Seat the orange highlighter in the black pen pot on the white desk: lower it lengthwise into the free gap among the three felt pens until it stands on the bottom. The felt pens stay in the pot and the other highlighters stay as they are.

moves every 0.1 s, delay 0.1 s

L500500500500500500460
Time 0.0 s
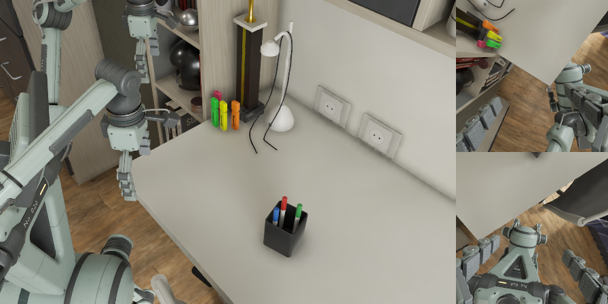C545 R456666401500600500492500400116e405630337 L452658488500600500492500400116e385637522

L501502501500500499460
L501504502499499496460
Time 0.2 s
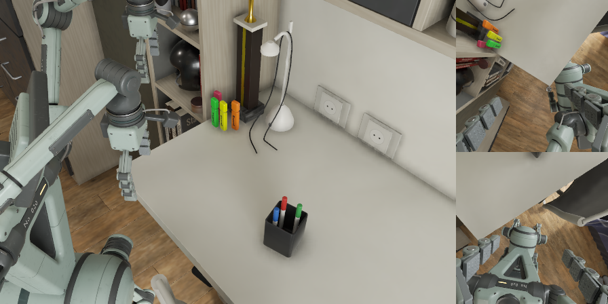C545 R456666401500600500492500400116e405630337 L452659488500600500492500400116e385637522

L502508504498498493460
L503511506498497490460
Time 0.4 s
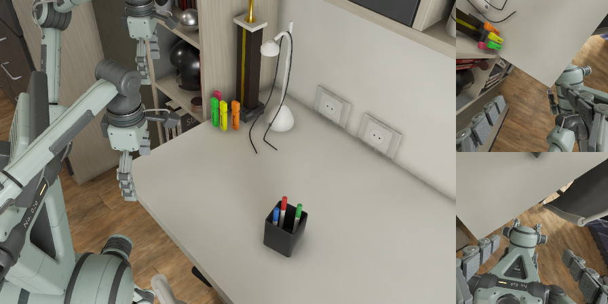C545 R456666401500600500492500400116e405630337 L452660489504600499493499400101e384638523

L505515507497497487460
L507518508496497484462
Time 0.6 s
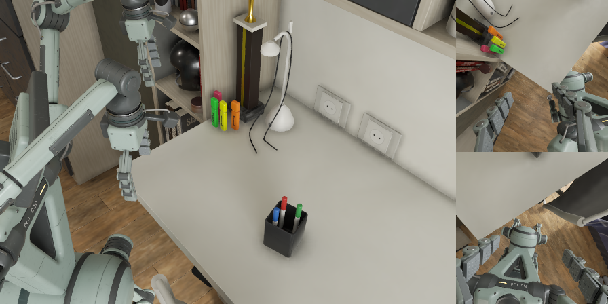C545 R456666401500600500492500400116e405630337 L453663490512599498495498400076e381641527

L508519509496496483500
L508519508497496483500
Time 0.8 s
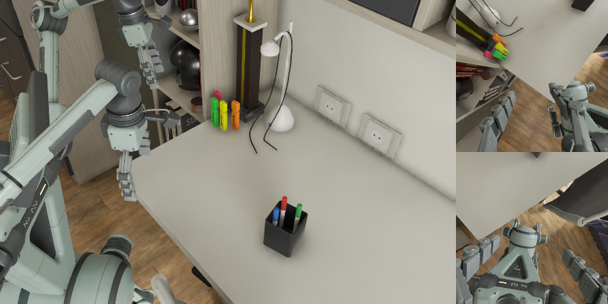C545 R456666401500600500492500400116e405630337 L455667492525597495497496400064e377647533

L509519507497496483500
L510520506496497483500
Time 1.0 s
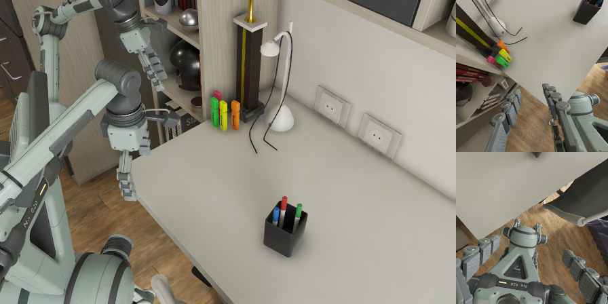C545 R456666401500600500492500400116e405630337 L457671494538592494500494400042e373654539

L511520506496497483500
L511520506496497483500
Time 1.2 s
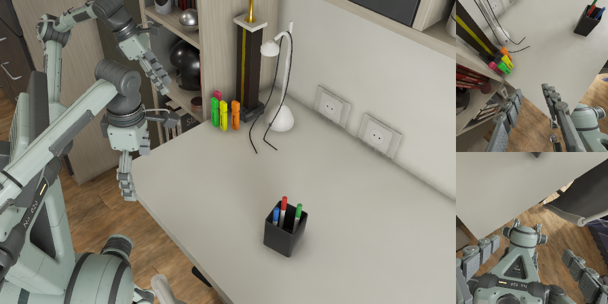C545 R456666401500600500492500400116e405630337 L459676495550586492501491400042e372664545

L511519505496497485500
L512517505496497487500
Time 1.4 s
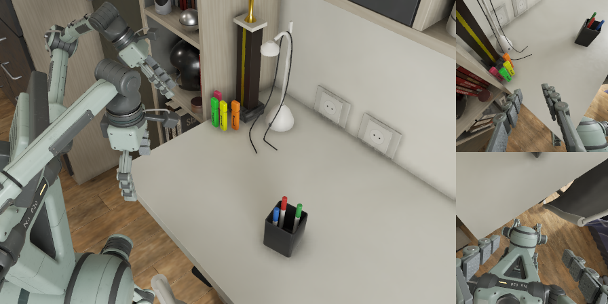C545 R456666401500600500492500400116e405630337 L461680496561579491502487401042e373676551

L512515503497498487500
L511512501498499489500e570577499
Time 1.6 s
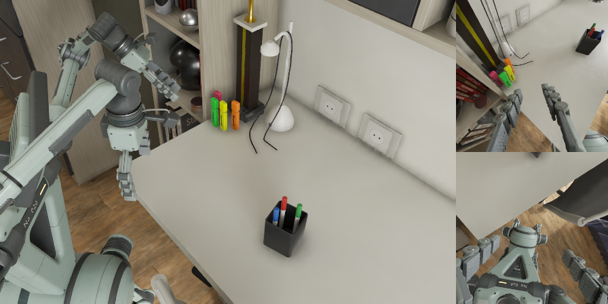C545 R456666401500600500492500400116e405630337 L464683498569572490503484401042e378689555

L511511500497498491500e569568486
L510511502497498492500e545553483
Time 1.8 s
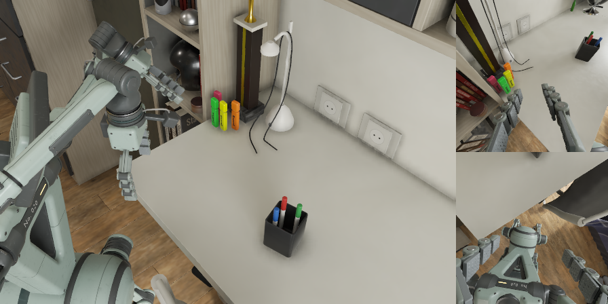C545 R456666401500600500492500400116e405630337 L467686497575565489501482402042e395707555

L512513504497498492500e523545485
L518515504495497489500e508548485
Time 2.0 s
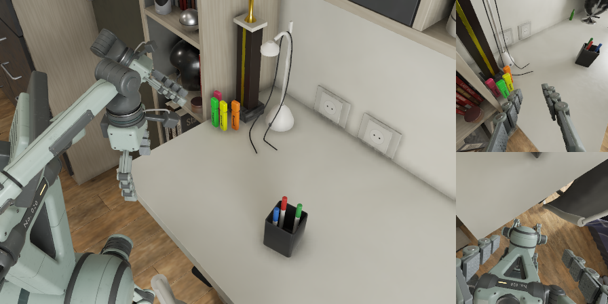C545 R456666401500600500492500400116e405630337 L469688497580559488501479402042e406720551

L526516504494496486500e495551486
L535515506493494486500e490544486
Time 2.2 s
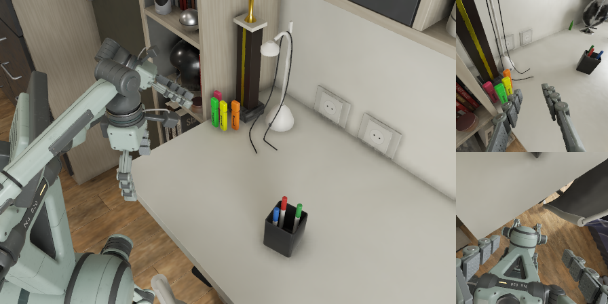C545 R456666401500600500492500400116e405630337 L474691498585551487501474403042e408731547

L541510508494493490500e496527489
L544502509497490498500e504490503
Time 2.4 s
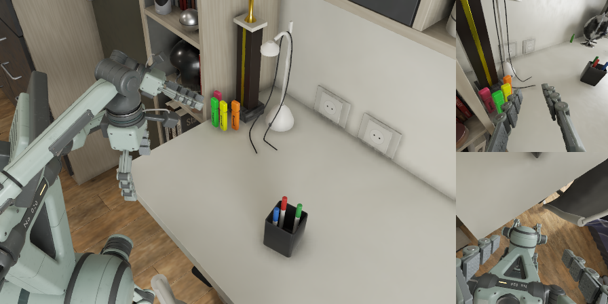C545 R456666401500600500492500400116e405630337 L482694500590541489503469405042e406741544

L541496510500488504500e512463511
L530495510502488508500e514453512
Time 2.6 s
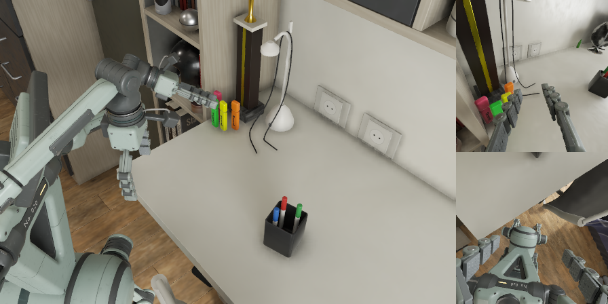C545 R456666401500600500492500400116e405630337 L492694502591542496510468406042e407740544

L520496510502489511500
L514497511502488512500
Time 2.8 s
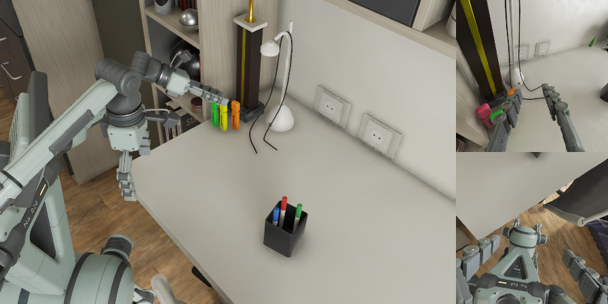C545 R456666401500600500492500400116e405630337 L498694504588548504521470407042e410730547

L511498510502487512500e530475491
L509500509502487512500e529477488
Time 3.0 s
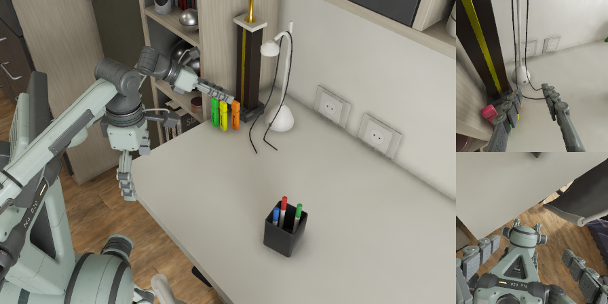C545 R456666401500600500492500400116e405630337 L500693506582556513532474409042e416723546

L507501508502488513500e527479487
L506502506501488513500e522477489
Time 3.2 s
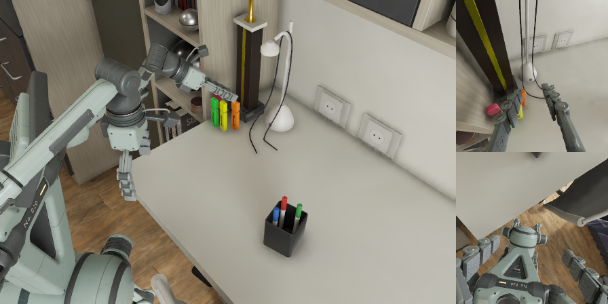C545 R456666401500600500492500400116e405630337 L502693508575563521543479412042e423718544

L505503505501487512500e511466496
Re500499500 L504504505500487512500e500456501
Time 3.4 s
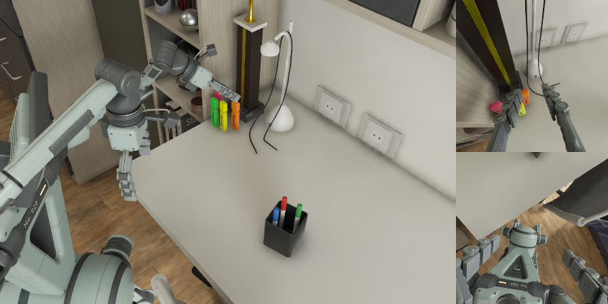C545 R456666401500600500492500400116e405630337 L504694509566570528553485416042e428713541

L503504505499487512500e496455501
L502506505499488511500e496458498
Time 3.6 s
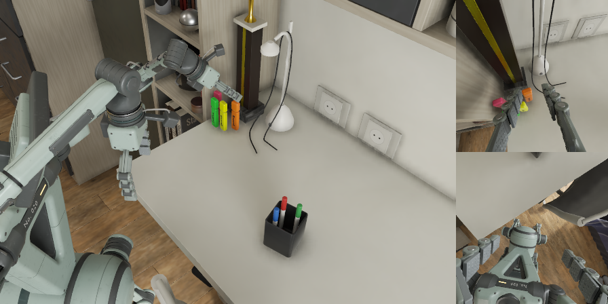C545 R456666401500600500492500400116e405630337 L504694510555576535562490422042e429703541

L502506504499489510500e498467496
L502505504498490508500e501476494
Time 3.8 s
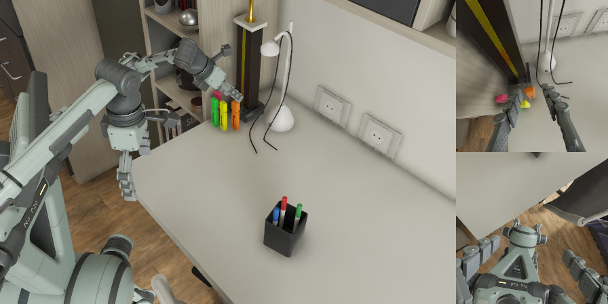C545 R456666401500600500492500400116e405629337 L505696511545580539570495429042e428694540

L501504502498492506500e500480495
L500503502499495504500e500486496
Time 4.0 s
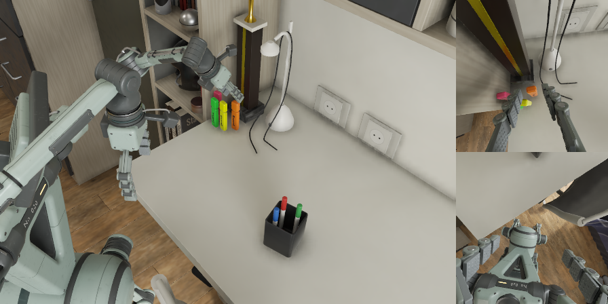C545 R456666401500600500492500400116e405630337 L505697512538583541575498434042e428688539

L500501501500497502500
L500501500500498501500
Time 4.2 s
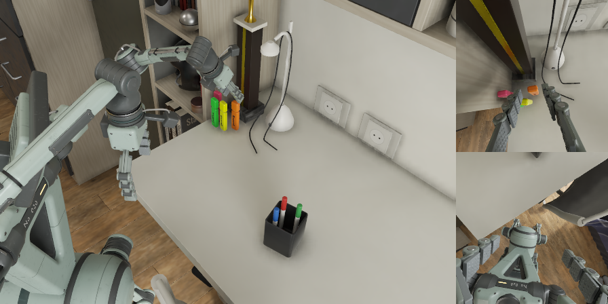C545 R456666401500600500492500400116e405629337 L505697512534584541578500437042e428685538

hold
hold
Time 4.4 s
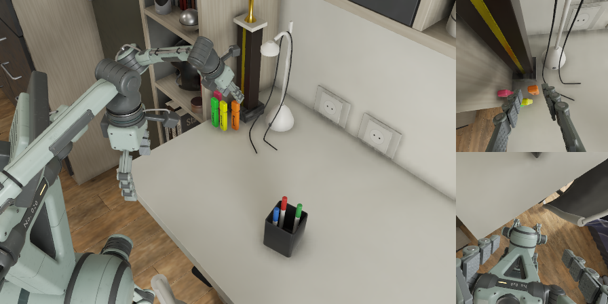C545 R456666401500600500492500400116e405630337 L505697512533585542578500438042e429684537

L501504501e496497502
L503508503e495497503
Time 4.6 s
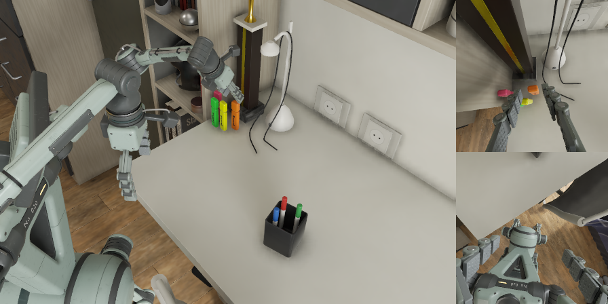C545 R456666401500600500492500400116e405630337 L505698512533585542578500438042e429685537

L504511504e495498503
L504513505e496501503
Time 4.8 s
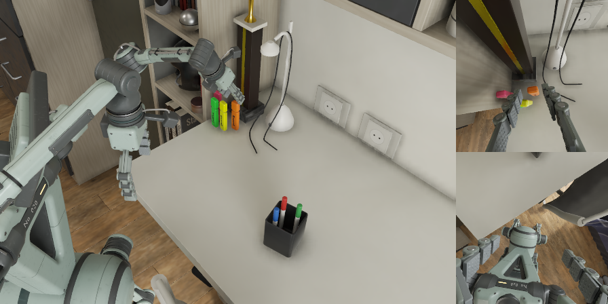C545 R456666401500600500492500400116e405629337 L506700513533585542578500438042e428684538

L504512505
L504510505
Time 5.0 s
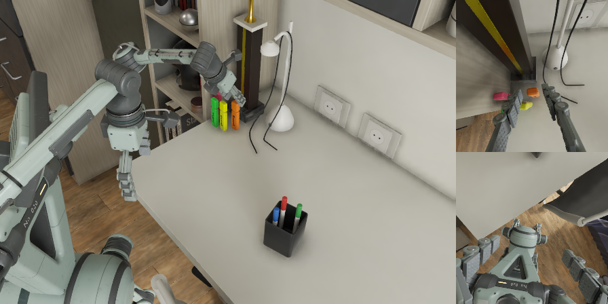C545 R456666401500600500492500400116e405630337 L507702514533585542578500438042e427684538

L503508504
L502505502
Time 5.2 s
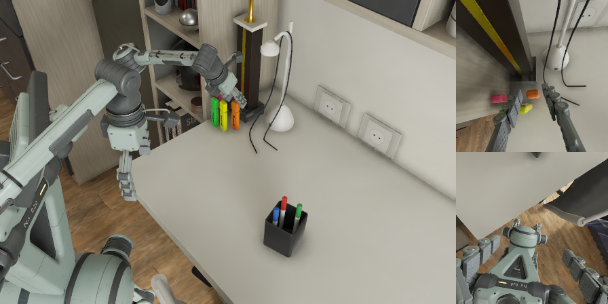C545 R456666401500600500492500400116e405630337 L508705515533585542578500438042e426685539

hold
L500500500
